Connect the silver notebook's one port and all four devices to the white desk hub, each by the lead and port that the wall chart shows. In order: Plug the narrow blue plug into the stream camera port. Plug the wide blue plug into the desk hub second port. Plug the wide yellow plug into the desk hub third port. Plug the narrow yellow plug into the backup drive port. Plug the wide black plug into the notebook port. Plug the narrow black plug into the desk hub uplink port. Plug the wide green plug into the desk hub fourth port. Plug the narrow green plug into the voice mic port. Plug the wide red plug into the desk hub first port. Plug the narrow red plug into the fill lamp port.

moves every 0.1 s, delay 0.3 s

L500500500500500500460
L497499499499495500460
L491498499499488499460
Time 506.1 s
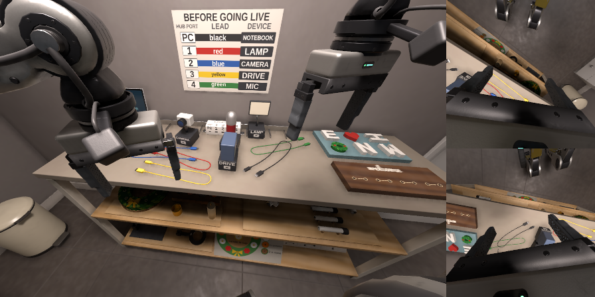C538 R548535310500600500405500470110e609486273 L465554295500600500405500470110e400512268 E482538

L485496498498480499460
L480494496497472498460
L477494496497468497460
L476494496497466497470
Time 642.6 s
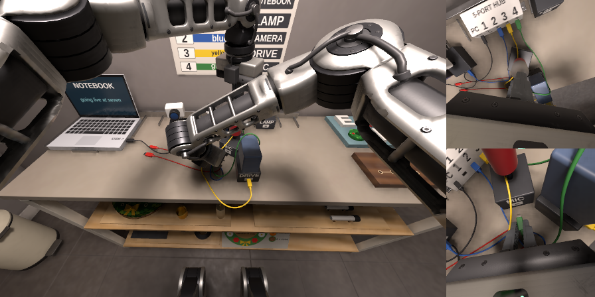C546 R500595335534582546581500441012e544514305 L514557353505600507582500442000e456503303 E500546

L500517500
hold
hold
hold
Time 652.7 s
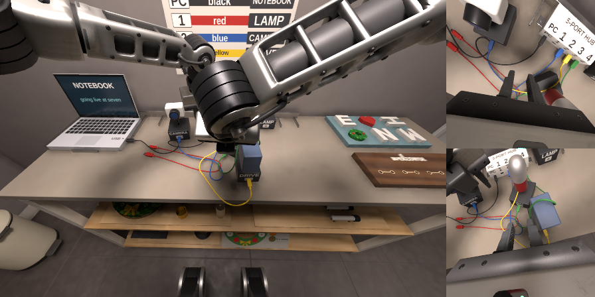C546 R507560319503582557600500495027e569490296 L484575357493598520594500535026e434501302 E500546

R524510523500479500500
R512517511500485500500 L500501500500500500500
R503512503500492499500
hold
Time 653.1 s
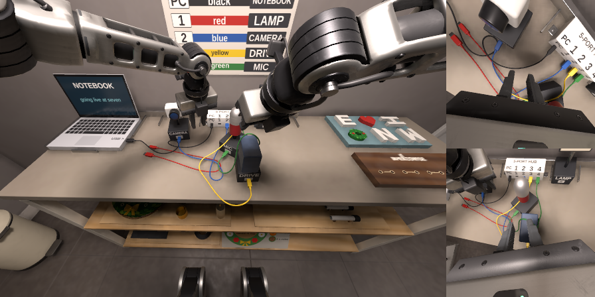C546 R520554327479582554593501536027e599495285 L481577357490598519589500546026e433502302 E500546

hold
R500501500
B500500501
B500500510
B500500525
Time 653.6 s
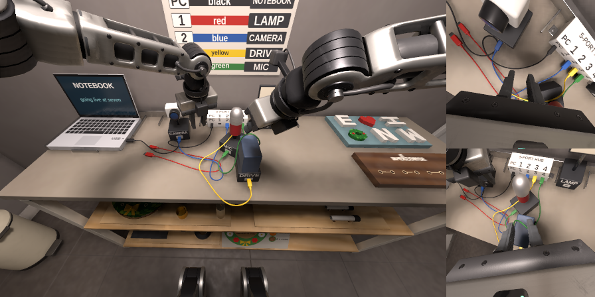C546 R522558328474582551589500546027e605500283 L481578357490598519589500546026e433502302 E500546

R499500500 L499500500 B500500543
R498500500 L498500500 B500500556
B500500564
L499500500 B500500566
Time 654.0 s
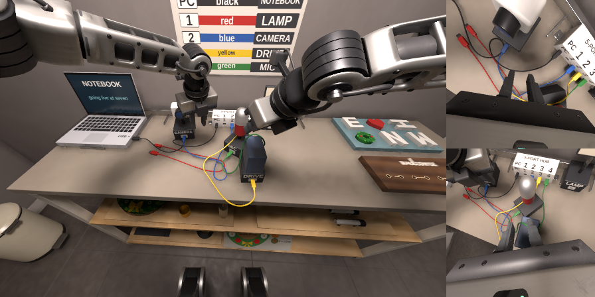C546 R521558328474582551589500546027e606500282 L481578357490598519589500546026e435502303 E500546

R500500500 B500500562
B500500552
B500500538
R501500500 L501500500 B500500521
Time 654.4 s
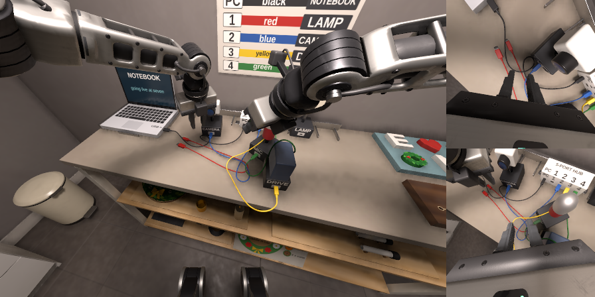C546 R521558328474582551589500546027e606500281 L480578357490598519589500546026e435502304 E500546

L502500500
R502500500
hold
hold
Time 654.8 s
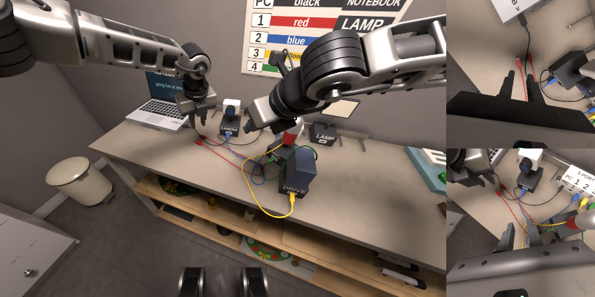C546 R521558328474582551589500546027e605500284 L481578357490598519589500546026e433502302 E500546

hold
R499507498500493500500 L500502500501492500500
R498514496500485500500 L501504499502484501500
R497521494500477500500 L502506499502476502500
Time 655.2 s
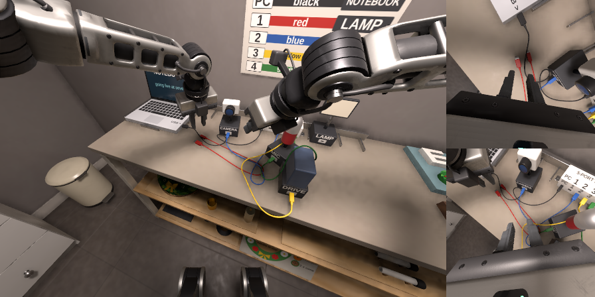C546 R522558328474582551589500546027e605500283 L481578357490598519589500546026e433502302 E500546

R496524493500473500500 L501508499502472502500
R496521494500476501500 L499513500502477502500
R497515496500482501500e505509498 L498517501502484502500
R499508498500491500500 L498516501501492501500
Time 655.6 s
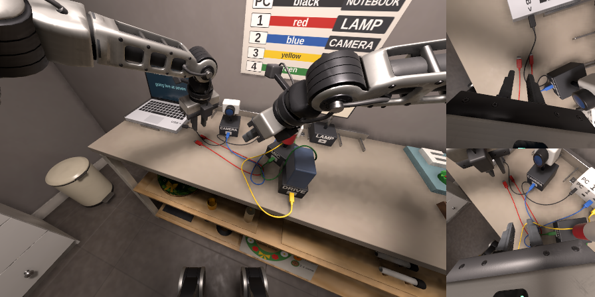C546 R520565327462582543574500567027e608505283 L481579357483597518573500568026e437502303 E500546

L498513501
L498509501
R500500500500500500500 L499506501
hold
